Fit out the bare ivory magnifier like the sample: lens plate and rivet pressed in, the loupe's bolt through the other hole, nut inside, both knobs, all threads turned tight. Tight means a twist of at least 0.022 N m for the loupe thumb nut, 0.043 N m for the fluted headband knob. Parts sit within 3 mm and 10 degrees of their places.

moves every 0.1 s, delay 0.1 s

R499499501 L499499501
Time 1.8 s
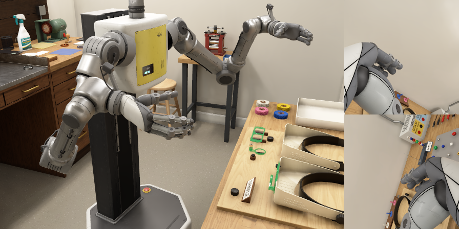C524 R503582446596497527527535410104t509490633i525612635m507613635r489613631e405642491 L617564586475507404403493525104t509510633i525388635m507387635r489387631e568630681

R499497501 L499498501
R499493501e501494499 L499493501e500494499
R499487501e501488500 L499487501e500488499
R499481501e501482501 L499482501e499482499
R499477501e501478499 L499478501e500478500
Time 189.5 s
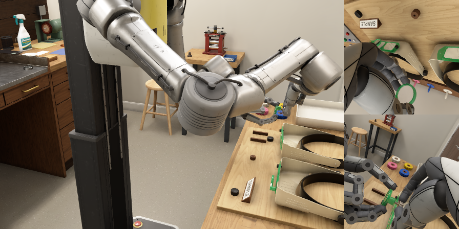C524 R585603491482593531532476592000t518539622i519563623m507548569r489545562e514564410 L578607497596512475527440575029t514476634i526430635m507430635r489453560e507618596

R498502498526503492500 L496503492462496511500t499463487e470500511
R499502498526503492500 L496502492462497510500t499463487e464500501
R499502499526503492500 L496501491461497511500t499463487e450501483
R498502499527503492500 L495499490461497511500t499463487
R498502499525502493500 L495498491465496510500t499463487
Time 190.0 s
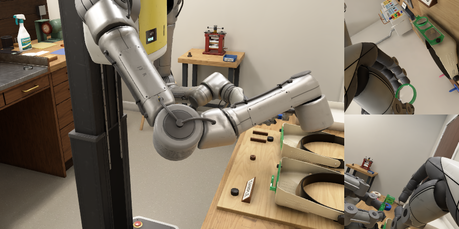C524 R585603491497571570529434569000t518539622i519563623m507548569r489545562e500583414 L576609492595516473526508596029t514476634i526430635m507430635r489453560e486619597

R498502500517501495500 L497498495476497506500t499463487
R499501502509501497500 L499499498487498503500t499463487
L499499500t499463487
R500499502501500500500 L498499502499500500500t497471491i496519493m500509497r500500499
Rt500505498i500496499 L496499502t497474493i497517494m500507498
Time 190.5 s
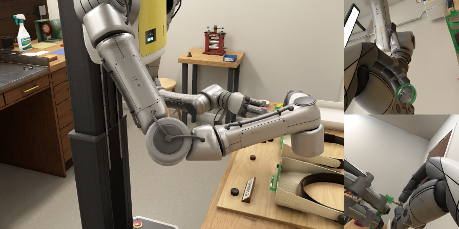C524 R585603492503555584525419552000t518539622i519563623m507548569r489545562e495593422 L575608490595515472520539590029t514476634i526430635m507431635r489453560e470617585

L495499502t497474493
Lt497474492
Lt497473492
Lt497473493
Lt497474493r500500501
Lt497474493
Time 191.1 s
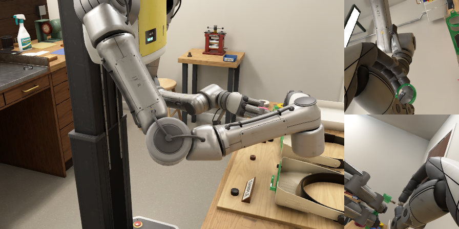C524 R585603492503554584526419552000t518540622i519563624m507548569r489545562e495593422 L574608490595515472521539590030t514476634i526430635m507430635r489453560e469617586

Lt497473492
Lt497473492
R500499502 L500500502t497473493
Re503497499 Lt497473493
Lt497473493
Lt497473492
Lt497473492
R501500503495500501500 L499500503505501498500t497473492
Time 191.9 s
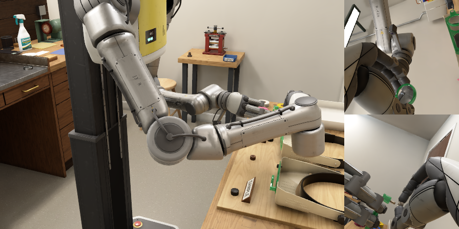C524 R585603492503554584526419552000t518540622i519563624m507548569r489545562e496592421 L574608491595515472521539590030t514476634i526430635m507430635r489453560e469617586

R504502507487499502500 L500502505513501496500t497473492
R508504513477498504500 L501504509524502492500t497473492
R511507518467497506500 L501506512534504489500t497473492
R513509520461497507500 L501509515543505486500t498470491i496519493m500510496e564501541
R514509522459497507500 L502509517548505484500t499466489i496521492m500511496e571497532
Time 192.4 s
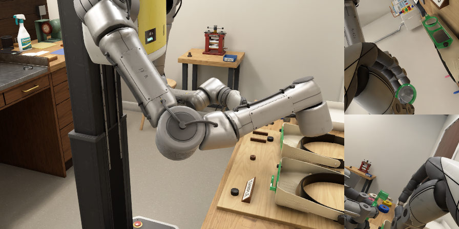C524 R588606495496577564528439574000t518540622i519563624m507548569r489545562e504582417 L574610493595514473526506596029t514476634i526430635m507430635r489453560e481619597

R513510520459498508500 L502508517551505483500t499462487i496523491m499513495e572494518
R511513517459498508500 L501508517553504483500t499462487
R507516513459499509500 L501507514553504483500t499462486
R503520508459499510500 L501506512553503483500t499462486
R501523504459500510500 L501507509553503484500t499462487
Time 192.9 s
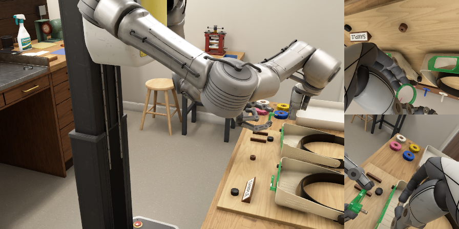C524 R594614501480598497528509596000t518540622i519563624m507548569r489545562e530558426 L576614502597506475521422559029t514476634i526430635m507431635r489453560e514616605

R500525502459500511500 L501508507553502484500t499463487e530495464
R499522502464500510500 L502512505553502483500t499463487e525495464
R498517502472499507500 L504518503552501482500t499463487e508500466
R498512501480499505500 L505522501546500484500t499462487e491505471
R497508500486500504500 L505525499537500487500t499462486e491504478
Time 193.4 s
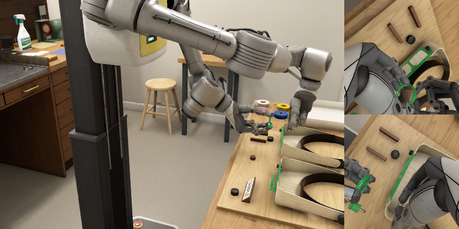C524 R595625500464571439521570569000t518540622i519563624m507548569r489545562e545550457 L578620506596499473490405469029t514476634i526430635m507431635r489453560e528614590

R496505500492500502500 L505524499526500491500t499462486
L506521499516500494500t499463487
L506517500508500496500t499463487
L504512500504500498500t499463487
R498499500 L501506500503500499500t499463487
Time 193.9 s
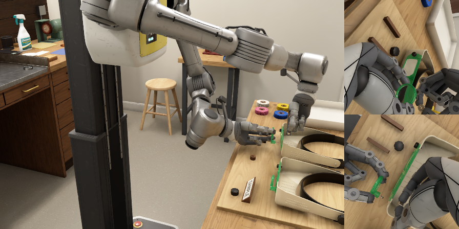C524 R594627500462560430518579559000t518540622i519563624m507548569r489545562e547550467 L582631506596495472476430433029t514476634i526430635m507431635r489453560e527614583

Lt497470491i497519493m500509497r500500499
L499500499t497474492i497518494m500507497
Lt497474492
Lt497474492
L499499500t496474492
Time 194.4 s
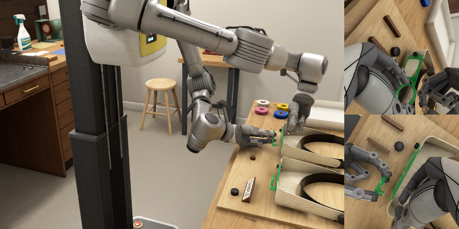C524 R594627500462561430518579559000t518540622i519563624m507548569r489545562e547550467 L582633506596494472476432431030t514476634i525430635m507430635r489453560e527614583

Lt496474492
R498500498 L498499499t496474492
Lt496474493r500500501
Lt496474493
Lt496473493
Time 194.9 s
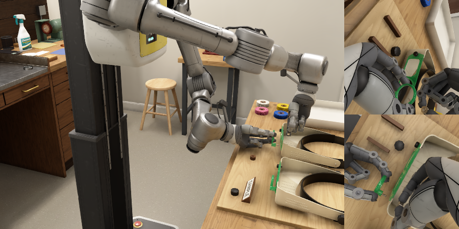C524 R594627499462561430518579559000t518540622i519563624m507548569r489545562e546550466 L582633506596495472476432431030t514476634i525430635m507431635r489453560e527614582

Lt496473493
L500499500500499500500t496473493
R498503499 L501499499503498501500t496473492
R498507498 L502499498504497501500t496473492
R498511497t500504499i501495498 L502499498503497501500t496473492
R498512497t500504499 Lt496473492
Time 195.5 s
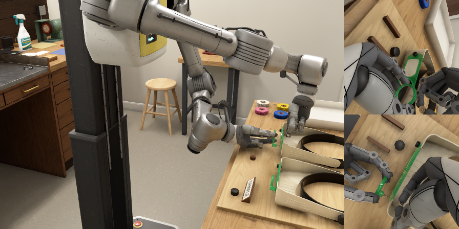C524 R594629499462560430518579559000t518540622i519563624m507548569r489545562e546551467 L583633506596496474478434428030t514476634i525430635m507431635r489453560e527614580

R497513497t500504499 L501498499t496473492
R497512497t500504498 Lt496473492
R497512497t500505498 L500499500t496473492
R497510497t500505498 Lt496473492
R497507497t500504499 L500500500t496473492
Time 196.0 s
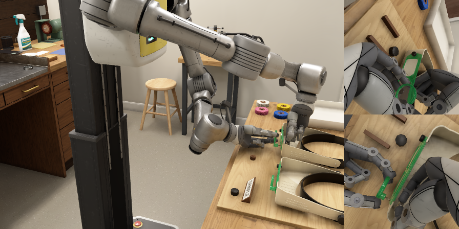C524 R593636497461560430518579559000t518540622i519563624m507548569r489545562e545555468 L584633506597497475480434428030t514476634i525430635m507431635r489453560e527614579

R498504497t500504499 L500499500t496473492
R498502498t500504499 Lt496473492
Rt500504498 L499498499t496473492
Rt500504498 L499499498t496473492
Rt500504498 Lt496473492
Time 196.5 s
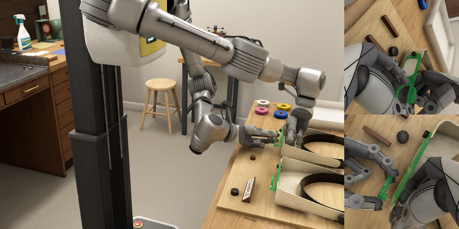C524 R593639497462561430518579559000t518539622i519563624m507548569r489545562e544557468 L584633506597497475480434428030t514476634i525430635m507431635r489453560e528614579

Rt500504499 Lt496473492
Rt500504499 L500499500t495473492
Rt500504499 Lt495473492
Rt500504499 L500499500t495473492m500506498
Rt500504499 Lt495473492
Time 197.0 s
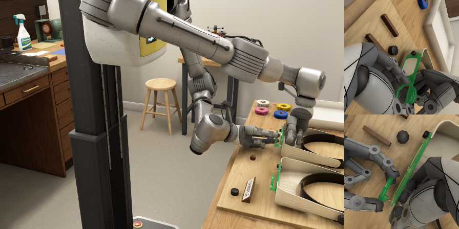C524 R593638497462561430518579559000t518539622i519563624m507548569r489545562e544557468 L584633505597497475480434428030t514476634i525430635m507431635r489453560e528614579

Rt500504499 Lt495473492
Rt500505498 Lt495473492
Rt500505498 Lt495473492
R498499500501500500500t500505498 Lt495473492
R499499500503500500500t500505499 L501500499499500500500t495473492
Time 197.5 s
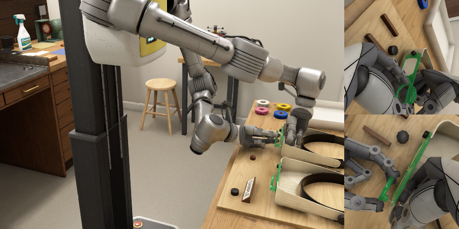C524 R593638497462561430518579559000t518539622i519563624m507548569r489545562e544557468 L585633505597497475480434428030t514476634i525430635m507430635r489453560e528614579

R499499499504500500500t500505499 L502500499497499500500t495473492
Rt500504499 L502500499494499501500t495473492
Rt500504498 L502501500492499502500t495473492
Rt500504498 L502501501491500502500t495474492
R498499500t500504498 L501501501491500502500t495474492
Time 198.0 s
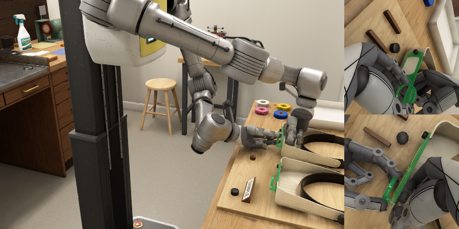C524 R593639497462563433518577562000t518540622i519563624m507548569r489545562e544557466 L586634505597497477482429432030t514476634i525430635m507430635r489453560e528614579

R497499500t500504499 L500501501493500502500t495474492
Rt500504499 L499500501495500502500t495474493
Rt500505499 Lt495474493
R498498500t500505499 L499499500499500500500t495474493
Rt500505498 Lt495473492
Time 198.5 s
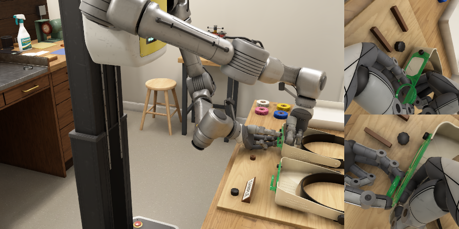C524 R593639497462563433518577562000t518539622i519563624m507548569r489545562e544557466 L586634506597498477484421441030t514476634i525430635m507431635r489453560e527614582

R498498500t500504498 Lt495473492
R498499500t500505498i501495498 L499499500t495473493
Rt500505499 Lt495474493
R498500500t500505499 Lt494474492
R497500499t500505498 Lt494473492
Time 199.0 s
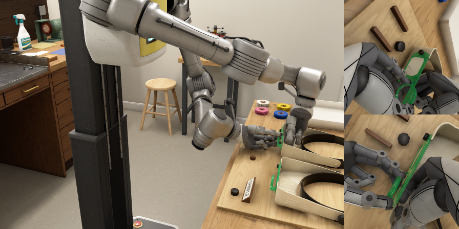C524 R592638497462563433518577562000t518540622i519562624m507548569r489545562e544557465 L587634506597497477484421441030t514476634i525430635m507431635r489453560e527614582

Rt499505498 Lt494473492
Rt499505498 Lt494474492
R498498500t499505498 Lt494474492
Rt499505498 Lt494474492
Rt500505498 Lt494474492
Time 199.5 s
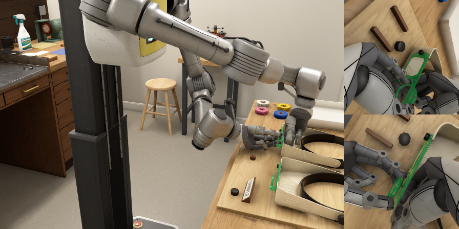C524 R592639497462563433518577562000t518540622i519562624m507548569r489545562e544557465 L587634506597498477484421441030t514476634i525430635m507431635r489453560e527614582

R498499500t500505498 L499499499502500499500t494474492
R498499500499500500500t500505498 L499497498510500497500t494474492
R498500500498500500500t500505498 L498495497519500494500t494474493
R498500500498500500500t500505498 L498494496525500492500t494472492i498519493m500507498
R498499499498500500500t499503499i500497499m500500501 L498494494527500492500t495468490i497521492m500509497
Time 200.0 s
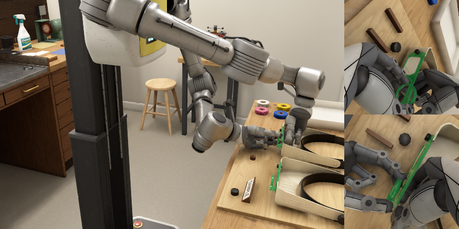C524 R592638497462562432518577561000t518540622i519562624m507548569r489545562e544557466 L586634505597497477481430431030t514476634i525430635m507431635r489453560e528614579

R499499499497500501500t499503499m500500502r500500501 L498494494526500492500t496464488i497522491m500511496e500498482
Rt499503499m500500503r500500502 L498495494525500493500t497462487i496523491m500512496e491501484
R498500500498499501500t499503499r500499502 L497497496521500494500t496466489i496521492m500509497e489502487
R498499500498499500500t499503499m500500502 L497497497517500495500t494472491i496518493m500506497r500500499e496500490
R498499500498500500500t499503499 L498498498509500497500t494473492i497517494m500505498
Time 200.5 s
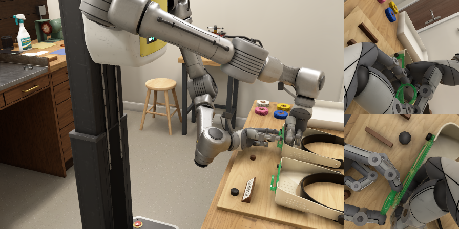C524 R592638497461559429516580558000t518539622i519562624m507548572r489545564e544557469 L586632502597495474474470408029t514476634i526430635m507431635r489453560e527613571

Lt494473492
Lt494473492m500506498
Lt494473492
Lt494473492
L498499501500501500500t494473492r500500501
L497499501t494474493
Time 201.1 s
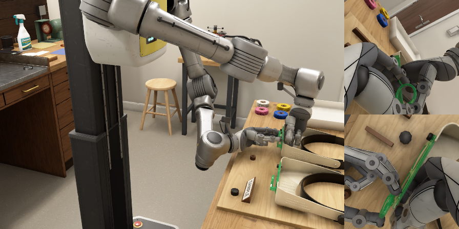C524 R592638497461558428516581556000t518539622i519562624m507548573r489545564e544557470 L585631502596495474474478406030t514476634i525430635m507431635r489453560e527613570

L496499501500501499500t494474493
L495499501t494473492e494502501
Rt500504499r500500501 L495499501t494471491i498518493m500507497e491503501
Rt500504499r500501500 Lt495467490i497520493m500509497e491503501
Rt499504499 Lt495470491i497519493m500508497
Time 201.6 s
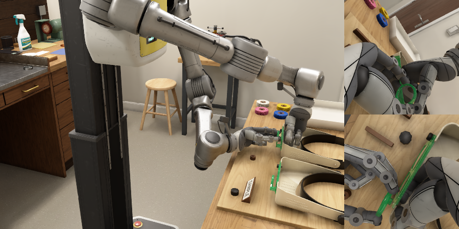C524 R592638497461558428516581556000t518540622i519562624m507548573r489544565e544557470 L584631502596494473472478406030t514476634i526430635m507430635r489453560e525614571

Rt499502499 L498499500t494473492i497517494m500506498
Rt499502499r500499500 Lt494474492
Rt499502499r500499501 Lt494473492
Rt499501500i500499500 Lt494473492
Rr500501500 Lt494473493
Rt500499500i500501500 Lt494474493
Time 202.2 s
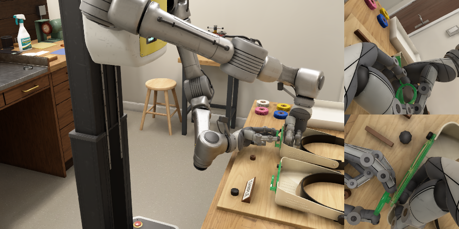C524 R592638497461558428516581556000t518541622i519561623m507548573r489544565e544557470 L584631502596494473472478406030t514476634i527430635m508430635r489453560e523614571

Lt494473493
Rt500498500i500501500 Lt494473492
Ri500502500 Lt494473492
Rt499496500i499504500 Lt494473492
Rt499495500i499505500m500500502r500499502 Lt495473492
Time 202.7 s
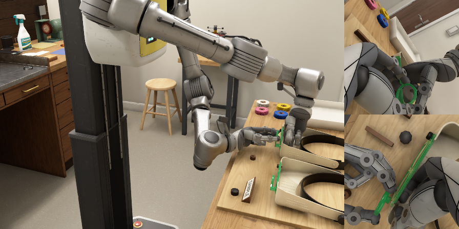C524 R592638497461558428516581556001t518539622i519563624m507548573r489545565e544557470 L584631502596494473472478406030t514476634i527430635m508430635r489453560e523614571

Rr500498504 Lt495473492
Rm500500502r500499505 Lt495473492
Rt500499500i500501500m500500502r500499504 Lt495473493
R499498499502503500500t500499500m500500502 L499498501500502501500t495473493
R498496499504505500500m500500502 L499496502499503501500t495473492m499506498
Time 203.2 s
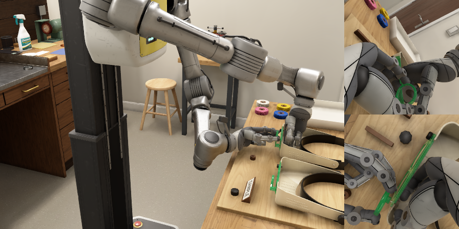C524 R592638497461558429516581557008t517534622i518568624m507548576r489543570e544557470 L584631502596494473472478406030t514476634i527430635m508430635r489453560e523614571

R497493500503505501500m500500502e502495496 L498493503498502502500t495473492
R495491501501503503500m500500502 L496491503497501502500t495473492
R494489502500503504500m500500502 L494488503496500503500t495474493
R493487503500503505500m500500502 L493487503496500504500t495474492
R492484503500503506500 L492485504495500505500t495474492
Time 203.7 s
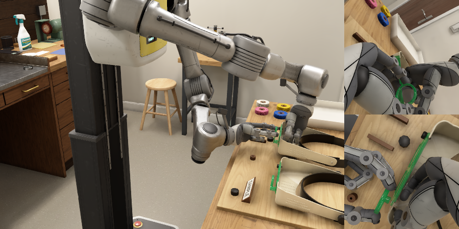C524 R590635498453558434517580558009t517533622i518569624m507547579r489543571e545555468 L582627504595498470471472408029t514476634i527430635m507430635r489453560e524615575

R491483504500504507500 L490483504494500505500t495474492
R490484504498504508500e504490513 L489483505494500505500t495474493m500507498
R489484505496504508500e505487518 L489483505494500505500t495474493
R489485504494504508500e503490519 L490484505494499505500t495474493
R490487504495504507500 L491486504495499504500t495474492
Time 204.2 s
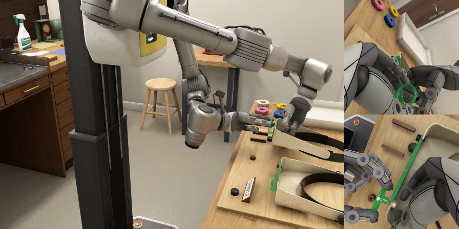C524 R586627500442549435510583554009t517533622i518569624m507547580r489543571e547551472 L578620506595505470474460412029t514476634i527430635m507431635r489453560e521616579

R491490502496503506500 L492489503496500504500t495473492
R492492501497502504500 L493491502496500503500t495473492
R494494501498502503500 L494493501t495474492
R496496500498501502500r500500501 L496495501499500501500t495474492
R497497500 L497497500499500500500t495474492m500507497
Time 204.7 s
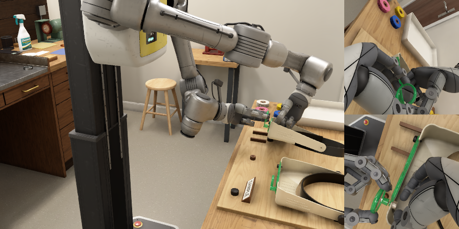C524 R582622501435540436505587549009t517533622i518569624m507547580r489543571e547549476 L575615508595508470477454415029t514476634i527430635m507430636r489453560e519617580

Lt495474493
Lt495474493
L499499500t495474493
Lt495474493
Rr500501500 Lt496473493
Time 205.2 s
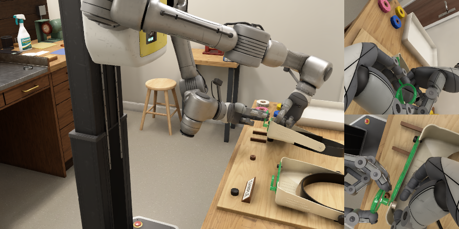C524 R582622501435539435505588548009t517533622i518569624m507547580r489543571e547549477 L575615508595508470477453415030t514476634i526430635m507431635r489453560e519617580

Lt496473493
Lt496473493
Lt496473492
Rr500500501 Lt496473492
R496500499499501500500 L499499500500501500500t496473492
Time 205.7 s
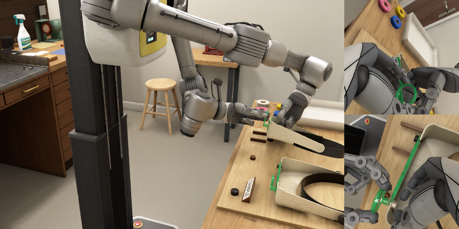C524 R582622501435539435505588548009t517533622i518569624m507547580r489544571e547549477 L575615508595508470477453415029t514476634i527430635m507430635r489453560e519617580

R493501498496503499500t500503500i500496499m500500499r500500499 L499499501499503498500t496473492
R491501497495504499500t500504499i501495498m500500496r500500497 L498500501499504498500t496473492
R492501496496503499500t500504499i501495498r500500497 Lt496473492
R493500498t500499501i500501501m500500502r500500501 Lt496474492
R495499499i499503502m500500502r500500503 Lt496474492
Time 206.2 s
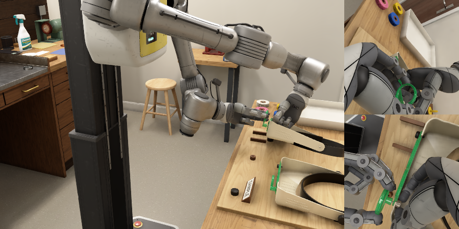C524 R579623500433536436508590542003t518537621i519564622m507547576r489543569e547550474 L574615508594506466473453416029t514476634i527430635m507431635r489453560e519617583

R496499500i499503502m500500502 L499501502490499503500t496474492
R497499500m499500502r500500501 L501504506470497511500t496473493m500506498
R497498500 L501508508455495518500t496471492i496519493m500507498
Rt500499500m500500501 L500510508449494521500t497468490i496520492m500509497
Rt500498500i500499499 L499512505448494521500t498464488i496522491m499511496e470503527
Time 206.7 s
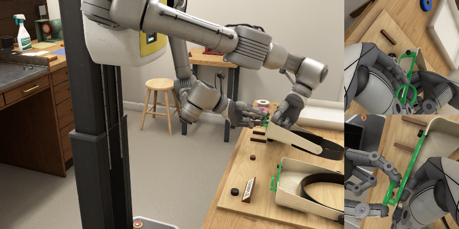C524 R578623500433536436508590542006t517535622i518568624m506547580r489543572e547550473 L575618510594508467488417446029t514476634i526430635m508431635r489453560e512618587

L499513503447494520500t499462487i497523491e481499535
L498513500447495520500t499462487
L497513497448495521500t499462487
L495511495448495521500t499463487m500511496e464496529
L494510492447495521500t499463487e461495524
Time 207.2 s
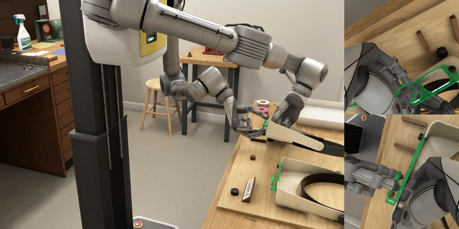C524 R579623501432536436508590542006t517535622i518567624m507547580r489543572e547550473 L575625510593514467526410536029t514476634i528431635m507431635r489453560e498618603

L493508490447495520500t499463487e463494518
L493507488447495520500t499463486e469494512
L493504488447496520500t499463486i494523490e477496507
L494501487447496520500t499463486e487498503
L494498487448495520500t499463487
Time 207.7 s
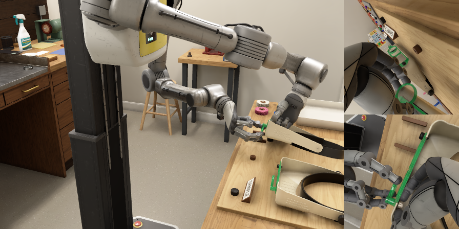C524 R578623500432536436508590542007t517534622i518567623m507547580r489543572e547550473 L571629505591515462540490591029t514475634i527430635m508431635r489453560e479616610

L495495487448494521500t499463487
Rt500503500i500497500 L496495490456495518500t499463487
Rt501505500i501495500 L497496494472497510500t499463486
L498498497487499504500t499463486
Rt501505500i500501500 Lt499463487
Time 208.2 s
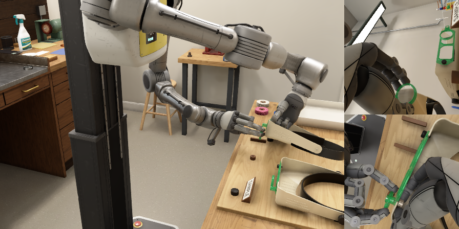C524 R578623500433536436508590543002t518537622i519565624m507547580r489543572e547550473 L570627500590513459524563574029t514476634i526430635m508431635r489453560e480616609

Rt500501500i500499499 Lt498469490i496521492m499509497r500500499
Rt500502499i500495498m500500499r500500499 Lt497474493i496518494m499506498
Rt500503498i501492497m500500496r500500497 Lt497474493
Ri501493498r500500497 Lt498474492
Rt500502500i501496499m500500497r500500497 Lt498473492
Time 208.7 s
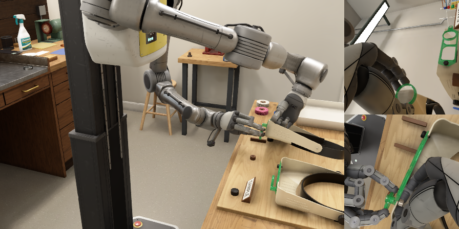C524 R578623500433536436508590542000t518539622i519564624m507547578r489543569e547550473 L570627500590513459524564573030t514476634i525430635m507430635r489453560e481616609

Rt500502500i501497499m500500497r500500497 L499499499t497474492
Rm500500497 Lt497474493m500507497
Rt500502499r500501498 Lt497474493
Rt500502499 L499500499t497474493
Lt497474493r500500501
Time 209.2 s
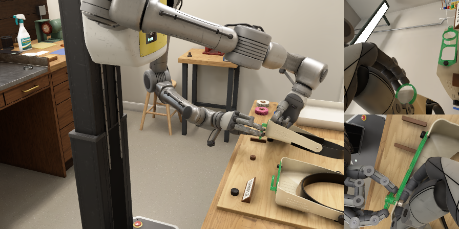C524 R578623500433536436508590542001t518539622i519564624m507547573r489544566e547550473 L570627500590513459524564573030t514476634i525430635m507430635r489453560e481616609

Lt497474492m500506498
L499499500503501499500t497473492
L500501504521504495500t497474492
L500504508543508489500t497474493
R498499500 L501504512556508483500t497472492i498519493m500507498
